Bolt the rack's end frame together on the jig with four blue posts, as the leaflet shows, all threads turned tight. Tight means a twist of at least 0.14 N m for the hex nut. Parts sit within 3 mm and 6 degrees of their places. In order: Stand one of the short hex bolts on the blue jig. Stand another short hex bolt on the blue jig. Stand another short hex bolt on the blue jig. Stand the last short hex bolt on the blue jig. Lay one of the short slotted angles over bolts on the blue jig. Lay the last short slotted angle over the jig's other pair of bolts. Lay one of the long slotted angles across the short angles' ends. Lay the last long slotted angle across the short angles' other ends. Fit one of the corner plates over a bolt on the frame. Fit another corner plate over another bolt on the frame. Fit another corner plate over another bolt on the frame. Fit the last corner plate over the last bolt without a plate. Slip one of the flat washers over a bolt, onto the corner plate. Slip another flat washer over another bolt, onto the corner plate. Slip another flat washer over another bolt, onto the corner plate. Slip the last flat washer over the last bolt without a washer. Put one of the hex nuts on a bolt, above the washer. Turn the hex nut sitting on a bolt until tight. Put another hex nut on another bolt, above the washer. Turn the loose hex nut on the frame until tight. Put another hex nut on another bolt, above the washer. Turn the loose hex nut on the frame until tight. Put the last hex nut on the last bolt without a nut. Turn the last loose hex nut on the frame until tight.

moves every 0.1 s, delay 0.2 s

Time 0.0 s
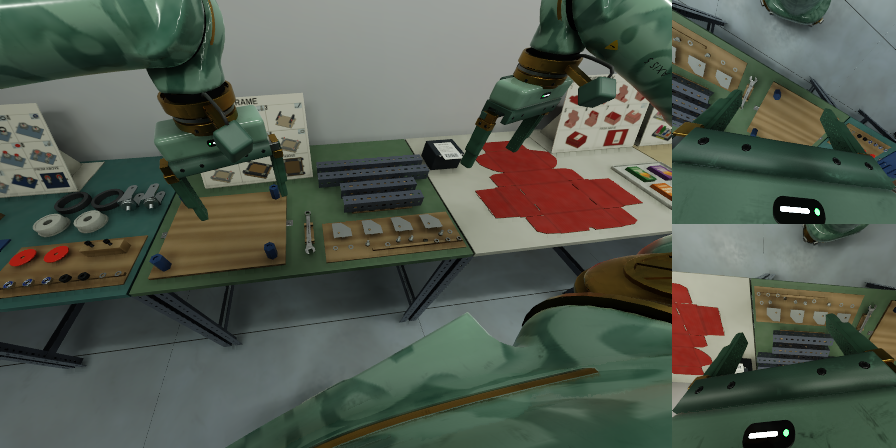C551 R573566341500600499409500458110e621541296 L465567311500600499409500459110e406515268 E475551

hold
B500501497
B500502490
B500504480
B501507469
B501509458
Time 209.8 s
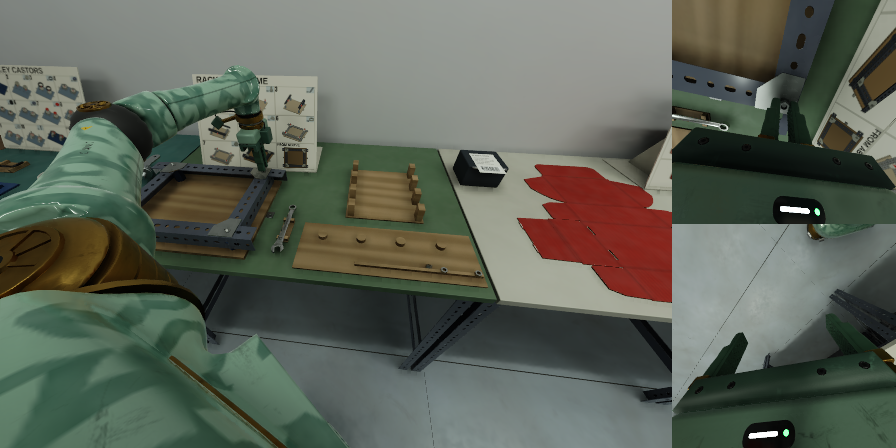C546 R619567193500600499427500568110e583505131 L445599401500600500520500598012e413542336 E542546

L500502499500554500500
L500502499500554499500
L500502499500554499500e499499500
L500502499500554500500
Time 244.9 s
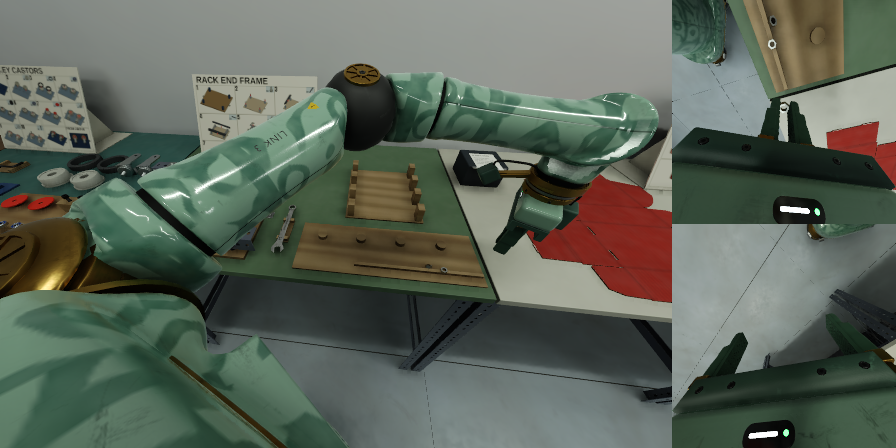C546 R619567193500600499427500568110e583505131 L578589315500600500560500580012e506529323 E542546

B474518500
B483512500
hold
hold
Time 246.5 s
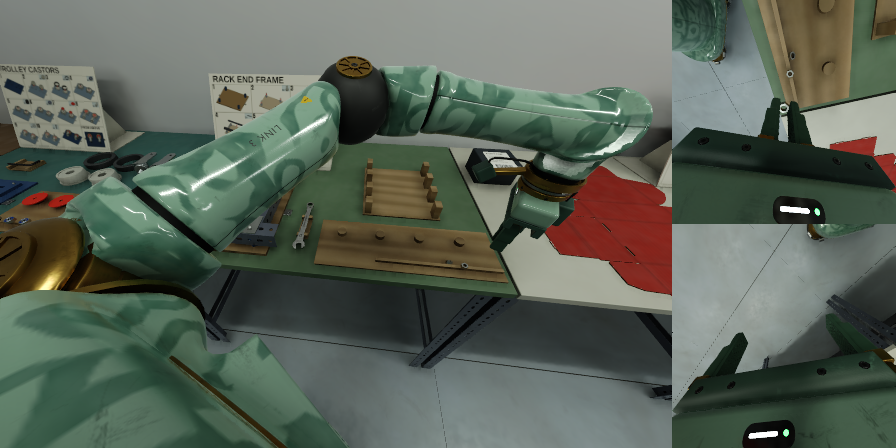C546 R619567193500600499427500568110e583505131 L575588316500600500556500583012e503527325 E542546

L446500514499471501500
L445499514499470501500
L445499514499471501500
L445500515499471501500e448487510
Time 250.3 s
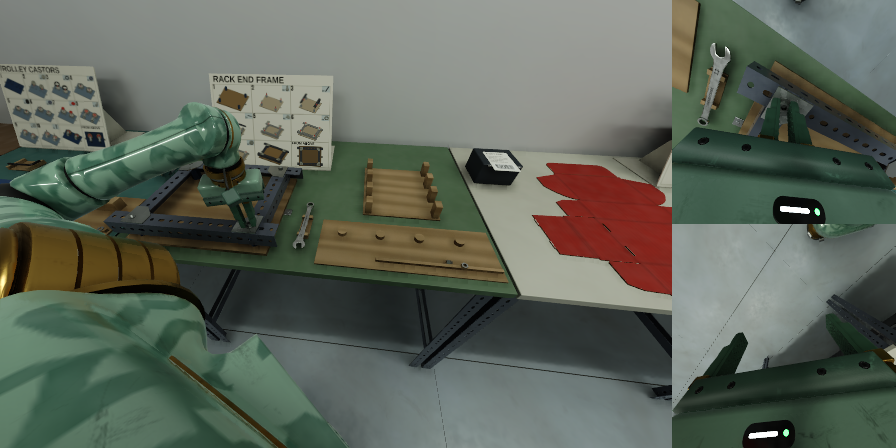C546 R619567193500600499427500568110e583505132 L449598341500600500402500482012e386558307 E542546

L500487500
L500481500
L500481500
L500487499
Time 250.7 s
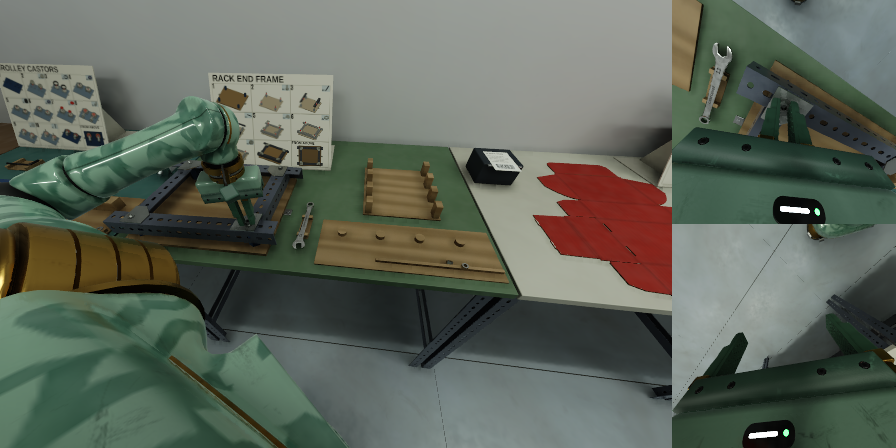C546 R619566193500600499427501568110e583505131 L449596341500600500402500482012e386558307 E542546

hold
hold
hold
hold
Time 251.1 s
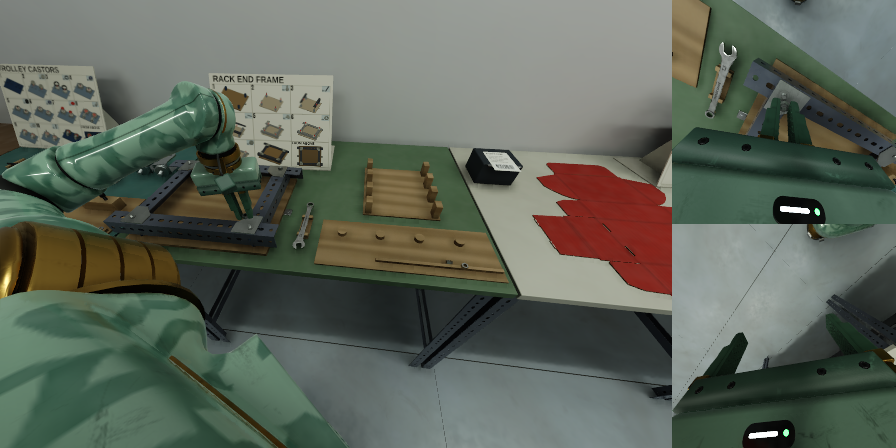C546 R619567193500600499427500568110e583505131 L449592341500600500402500482012e386556309 E542546

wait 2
L500506500
L500512500
L499514500e501509497
L499512500
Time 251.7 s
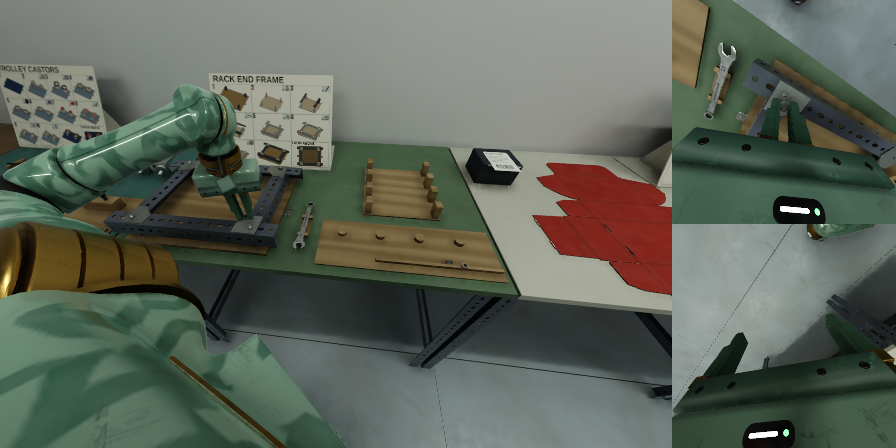C546 R619567193500600499427500568110e583505131 L449593341500600500402500482012e386556309 E542546

L500510500
L500507499
hold
L500502500
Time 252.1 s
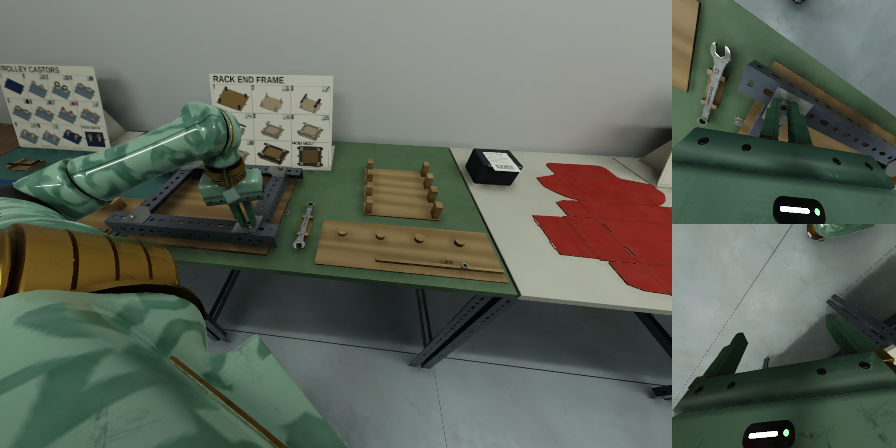C546 R620567193500600499427500568110e583505131 L449599341500600500402500482012e386559307 E542546

hold
hold
L499495500
L499489500
L500483500
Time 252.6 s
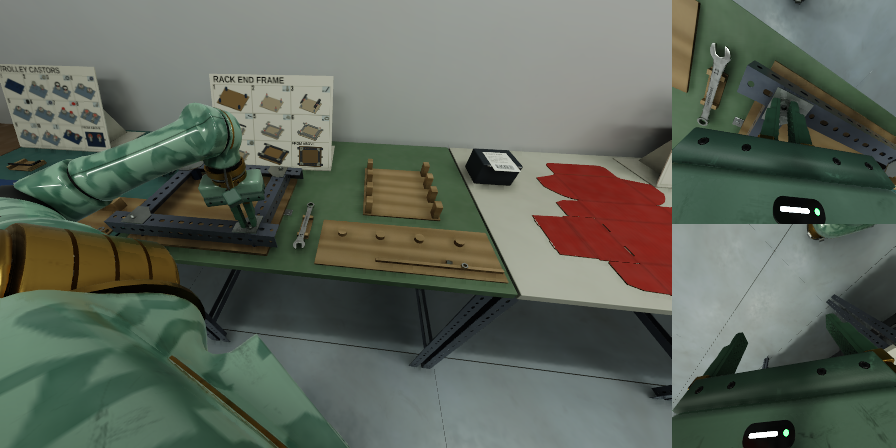C546 R620567193500600499427500568110e583505132 L449599341500600500402500482012e386559307 E542546

L500483500
L500488499
hold
hold
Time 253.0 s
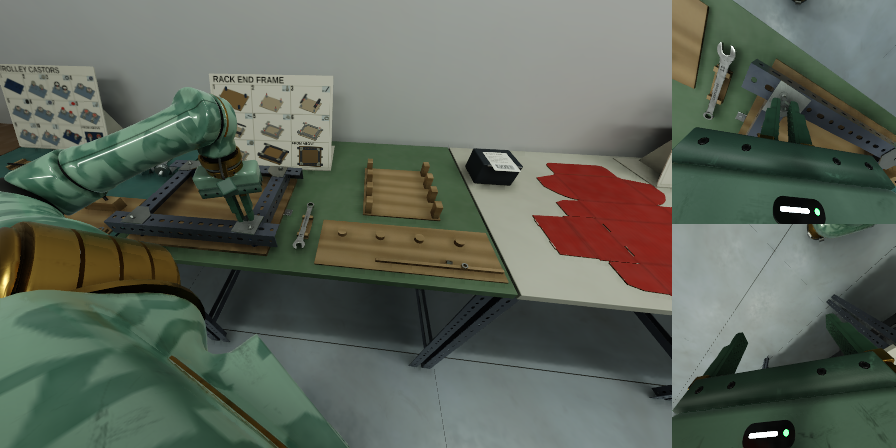C546 R620567193500600499427500568110e583505132 L449593341500600500402500482012e386557308 E542546

hold
hold
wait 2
L499506500
L499511500e501507498
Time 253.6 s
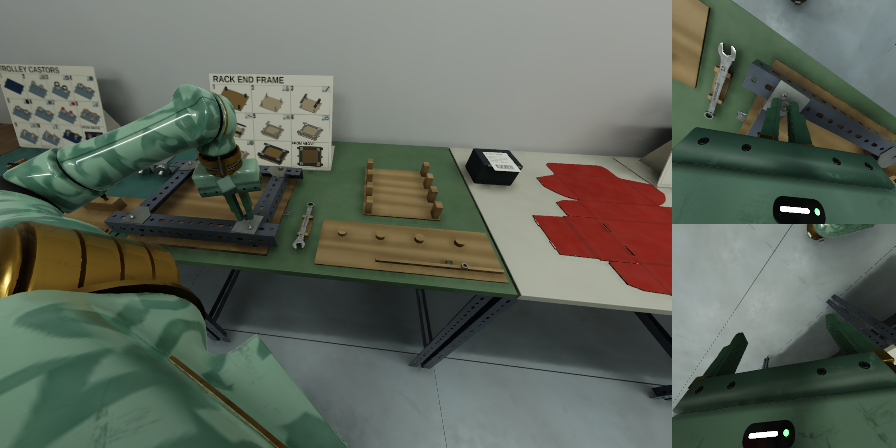C546 R620567193500600499427500568110e583505131 L449593341500600500402500482012e386556308 E542546

L500513500e500509497
L500511500e501507498
L500509500
L500506500
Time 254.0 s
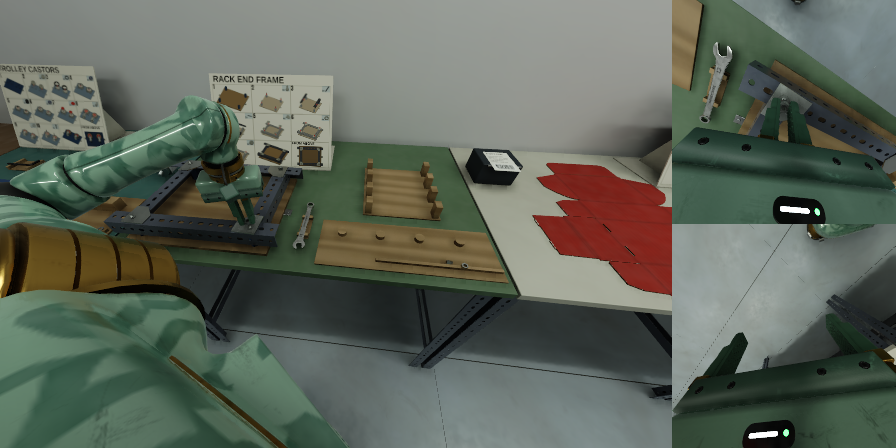C546 R620567193500600499427500568110e583505131 L449597341500600500402500482012e386558308 E542546

L499503500
hold
hold
L499502500500504500500
